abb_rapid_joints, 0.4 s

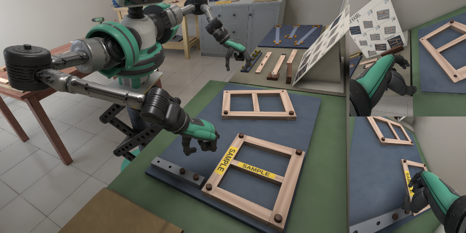R joints 33 105 -36 109 126 -43 -46, 450 -404 81, 0 -1 -100, 75 66 -1, 15, tips 17 26 106, 17 68 108, 7 44 74, -10 40 66, -22 40 59. L joints 120 68 -114 137 52 -67 92, 461 165 93, 4 -18 -98, -98 -18 -1, 64, tips 15 -7 124, 24 -86 125, 7 -86 125, -10 -41 66, -21 -39 60. Torso joints 190. Base. Camera 603 -828 519, -38 73 -56, 92 37 -13
T_ROB_R: MoveAbsJ [33.4,105.3,-36.4,108.8,125.8,-43.4,-45.8], vmax, fine, tool0;
T_ROB_R: g_MoveTo 14.9;
T_ROB_R: Set_thumb [16.8,25.9,106.1];
T_ROB_R: Set_index [17.1,67.9,108.1];
T_ROB_R: Set_middle [6.6,43.6,73.7];
T_ROB_R: Set_ring [-9.6,40.2,65.5];
T_ROB_R: Set_little [-21.6,39.6,59.2];
T_ROB_L: MoveAbsJ [119.7,68.4,-113.7,137.2,52.1,-66.7,92.1], vmax, fine, tool0;
T_ROB_L: g_MoveTo 64.1;
T_ROB_L: Set_thumb [14.9,-6.9,124.4];
T_ROB_L: Set_index [23.6,-86.0,125.1];
T_ROB_L: Set_middle [6.5,-86.1,125.1];
T_ROB_L: Set_ring [-9.6,-40.6,66.4];
T_ROB_L: Set_little [-21.4,-38.9,59.7];
Set_torso [189.6];
Set_base [0.0,0.0,0.0];

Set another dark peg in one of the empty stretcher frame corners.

T_ROB_R: MoveAbsJ [41.3,110.8,-53.1,106.4,138.4,-41.9,-63.6], vmax, fine, tool0;
T_ROB_R: g_MoveTo 15.2;
T_ROB_R: Set_thumb [16.7,26.2,106.5];
T_ROB_R: Set_index [16.8,68.1,108.6];
T_ROB_R: Set_middle [6.6,43.6,73.8];
T_ROB_R: Set_ring [-9.6,40.3,65.3];
T_ROB_R: Set_little [-21.5,39.7,59.1];
T_ROB_L: MoveAbsJ [119.5,68.3,-113.8,137.0,52.0,-66.5,92.1], vmax, fine, tool0;
T_ROB_L: g_MoveTo 63.9;
T_ROB_L: Set_thumb [15.6,-6.6,124.5];
T_ROB_L: Set_index [23.6,-85.9,125.1];
T_ROB_L: Set_middle [6.6,-85.7,125.2];
T_ROB_L: Set_ring [-9.7,-40.6,66.6];
T_ROB_L: Set_little [-21.0,-39.0,59.0];
Set_base [0.0,0.1,0.0];
